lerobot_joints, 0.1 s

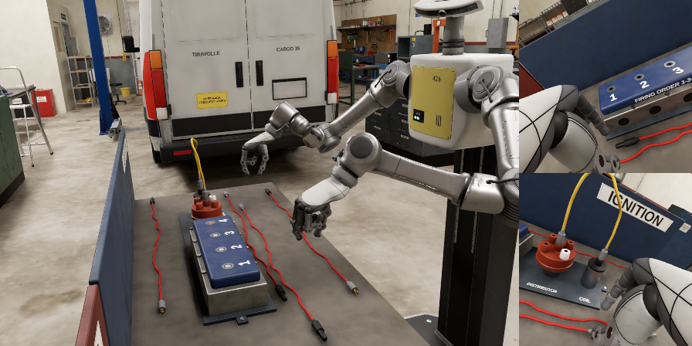R joints 32 38 -32 116 19 -89 66, 667 -228 154, 12 14 -98, 96 -26 8, 14, tips 15 29 134, 16 72 135, 7 47 80, -10 43 71. L joints 30 54 -30 113 35 -74 60, 673 325 158, 9 -15 -98, -98 -17 -6, 18, tips 15 -26 134, 16 -75 135, 7 -47 80, -11 -43 71. Torso joints 829. Base. Camera 1011 1219 604, -23 -93 -29, -96 26 -5
{"right_j1.pos": 32.1, "right_j2.pos": 38.1, "right_j3.pos": -31.9, "right_j4.pos": 115.7, "right_j5.pos": 19.1, "right_j6.pos": -88.5, "right_j7.pos": 65.9, "right_grip.pos": 13, "right_thumb_x.pos": 15.1, "right_thumb_y.pos": 29.5, "right_thumb_z.pos": 134.0, "right_index_x.pos": 16.3, "right_index_y.pos": 71.9, "right_index_z.pos": 135.1, "right_middle_x.pos": 6.7, "right_middle_y.pos": 47.0, "right_middle_z.pos": 80.1, "right_ring_x.pos": -10.4, "right_ring_y.pos": 43.3, "right_ring_z.pos": 70.8, "left_j1.pos": 29.9, "left_j2.pos": 54.3, "left_j3.pos": -29.8, "left_j4.pos": 113.3, "left_j5.pos": 35.1, "left_j6.pos": -73.6, "left_j7.pos": 60.0, "left_grip.pos": 17, "left_thumb_x.pos": 14.6, "left_thumb_y.pos": -26.5, "left_thumb_z.pos": 134.3, "left_index_x.pos": 16.3, "left_index_y.pos": -74.7, "left_index_z.pos": 135.4, "left_middle_x.pos": 7.1, "left_middle_y.pos": -46.7, "left_middle_z.pos": 79.9, "left_ring_x.pos": -10.7, "left_ring_y.pos": -43.1, "left_ring_z.pos": 71.2, "t1.pos": 829.1, "forward.pos": 0.0, "left.pos": 0.0, "turn_left.pos": 0.0}

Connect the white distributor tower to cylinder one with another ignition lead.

{"right_j1.pos": 35.1, "right_j2.pos": 38.7, "right_j3.pos": -36.8, "right_j4.pos": 111.8, "right_j5.pos": 17.1, "right_j6.pos": -89.8, "right_j7.pos": 61.6, "right_grip.pos": 14, "right_thumb_x.pos": 14.5, "right_thumb_y.pos": 29.0, "right_thumb_z.pos": 134.5, "right_index_x.pos": 16.2, "right_index_y.pos": 71.4, "right_index_z.pos": 135.0, "right_middle_x.pos": 6.6, "right_middle_y.pos": 47.2, "right_middle_z.pos": 80.4, "right_ring_x.pos": -10.4, "right_ring_y.pos": 43.3, "right_ring_z.pos": 70.9, "left_j1.pos": 32.1, "left_j2.pos": 55.8, "left_j3.pos": -33.7, "left_j4.pos": 109.4, "left_j5.pos": 32.6, "left_j6.pos": -74.2, "left_j7.pos": 54.2, "left_grip.pos": 17, "left_thumb_x.pos": 14.1, "left_thumb_y.pos": -26.5, "left_thumb_z.pos": 134.2, "left_index_x.pos": 16.1, "left_index_y.pos": -74.9, "left_index_z.pos": 135.4, "left_middle_x.pos": 7.1, "left_middle_y.pos": -46.7, "left_middle_z.pos": 80.0, "left_ring_x.pos": -10.7, "left_ring_y.pos": -43.1, "left_ring_z.pos": 71.3, "t1.pos": 829.0, "forward.pos": -0.1, "left.pos": 0.0, "turn_left.pos": 0.0}
